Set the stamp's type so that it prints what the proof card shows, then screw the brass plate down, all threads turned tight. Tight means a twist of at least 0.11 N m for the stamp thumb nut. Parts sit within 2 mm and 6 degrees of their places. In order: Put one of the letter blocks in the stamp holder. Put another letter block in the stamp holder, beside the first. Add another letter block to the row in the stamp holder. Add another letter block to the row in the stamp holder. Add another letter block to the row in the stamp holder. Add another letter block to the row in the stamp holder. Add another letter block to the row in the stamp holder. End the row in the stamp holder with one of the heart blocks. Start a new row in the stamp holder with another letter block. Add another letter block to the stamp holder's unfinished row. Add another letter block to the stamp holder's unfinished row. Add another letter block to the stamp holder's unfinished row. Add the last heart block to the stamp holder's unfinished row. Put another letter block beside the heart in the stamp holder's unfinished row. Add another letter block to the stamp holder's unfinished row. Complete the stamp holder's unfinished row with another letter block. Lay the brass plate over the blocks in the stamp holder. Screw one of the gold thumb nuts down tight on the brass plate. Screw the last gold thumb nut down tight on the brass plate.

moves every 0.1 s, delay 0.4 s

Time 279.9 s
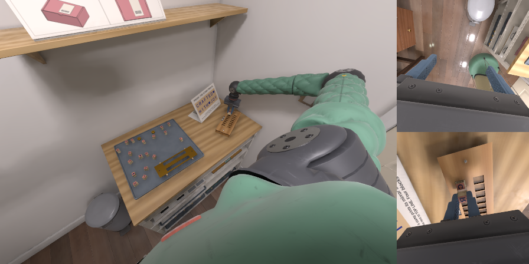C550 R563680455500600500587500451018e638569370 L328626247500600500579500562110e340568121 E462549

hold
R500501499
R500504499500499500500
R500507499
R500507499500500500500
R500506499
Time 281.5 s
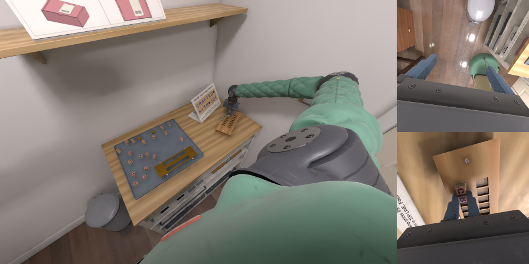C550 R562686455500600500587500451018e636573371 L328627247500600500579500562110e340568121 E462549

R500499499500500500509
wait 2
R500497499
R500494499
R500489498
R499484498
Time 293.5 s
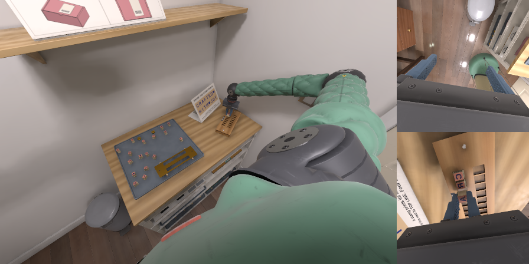C550 R559681451500600500588500452018e639569369 L328626246500600500579500562110e340568121 E462549

R501504498
R500503499
R500503499
hold
hold
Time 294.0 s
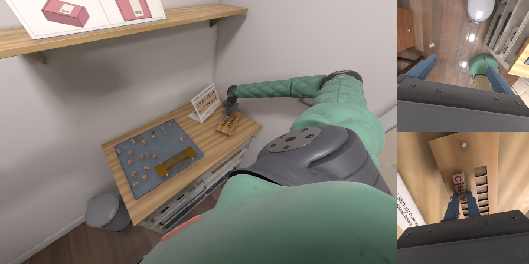C550 R560685451500600500588500452018e638571370 L328627247500600500579500562110e340568121 E462549

R500499499501500500510
R500499499500500500509
hold
hold
hold
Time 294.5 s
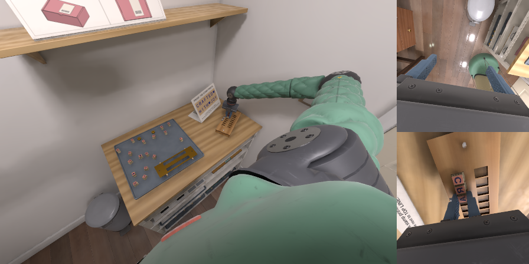C550 R560686451500600500588500452018e637571370 L328627247500600500579500562110e340568121 E462549

R500496498
R500493498
R499486499
R497481498501500500506
R491481496501498500500
R482485493500496500500
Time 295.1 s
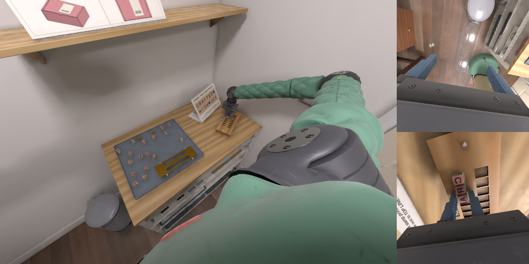C550 R560686451500600499588500452027e637571370 L328626247500600500579500562110e340568121 E462549

R467490488500492500500
R455495484500489500500
R448498481500484500500
R442499479500480500500
R441498479500476500500e471526517
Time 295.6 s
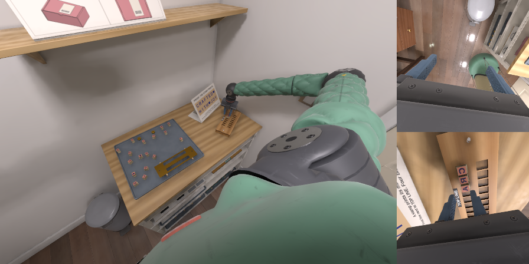C550 R555679449500600500589500454033e638569370 L328626247500600500579500562110e340568121 E462549

R442498479500474500500
R441498478500472500500
R442499478500472500500
R441499479500471500500
R441499479500471500500
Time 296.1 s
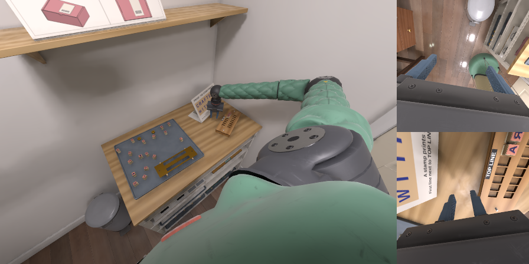C550 R527678440500600500599500485033e628580376 L328626247500600500579500562110e340568121 E462549

R441498479500471500500e455522516
R441498479500471501500e453519516
R443498480500472501500e452519514
R443500479500472500500e449520513
R443499479500472500500e446516513
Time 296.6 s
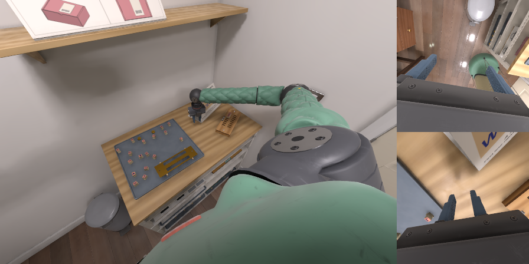C550 R495678429500600500593500538033e610593384 L328626247500600500579500562110e340568121 E462549

R443499479500473500500
R444498480500475500500
R443498480500477501500
R445499480500480501500
R449499481500484500500
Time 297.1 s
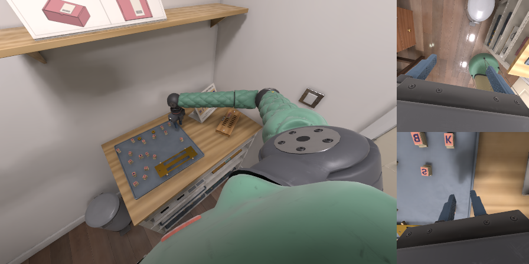C550 R463678418500600500559500581033e585602392 L329627246500600500579500562110e341568120 E462549

R458501484500488500500e453506501
R469504489501492501500
R483506494501496501500
R493507496500498500500
R499505499
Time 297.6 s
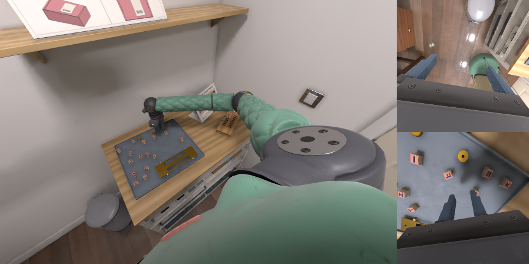C550 R433678407500600500522500598033e558609395 L329627246500600500579500562110e341568120 E462549

R501503500
hold
hold
hold
hold
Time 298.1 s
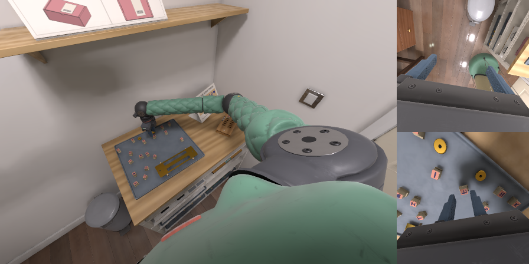C550 R423682404501600500514500599033e549611395 L329627247500600500579500562110e342568120 E462549

hold
R503499501
hold
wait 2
R502503500
R502507500
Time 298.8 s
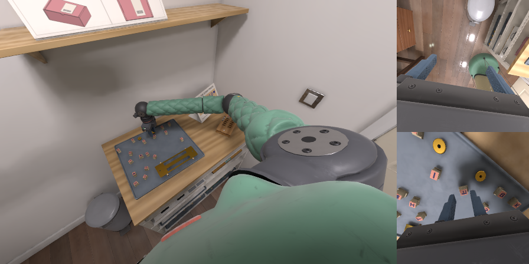C550 R423682404500600500514500599033e549611394 L329627247500600500579500562110e342568121 E462549

R501513500
R501516500500500501495
R502515500
R501509500500500500500
R501504499
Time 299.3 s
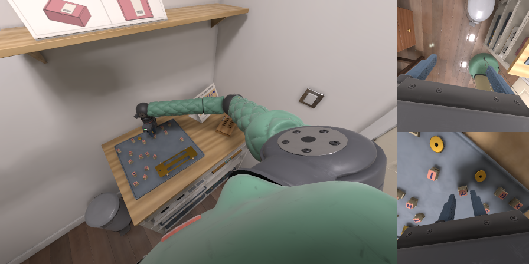C550 R423685405500600500514500599033e549612394 L329627247500600500579500562110e341568121 E462549

hold
R502499500500500500481
hold
hold
hold
